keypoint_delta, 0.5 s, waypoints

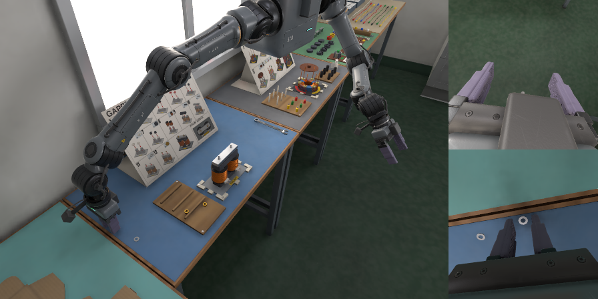R -358 774 526, 0 100 0, -82 0 57, 28. L 633 729 799, 52 71 -48, -68 0 -73, 94. Base. Camera 799, -1 66 75, 100 1 0

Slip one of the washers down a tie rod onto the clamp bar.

R500506500 L500506500 B500500500
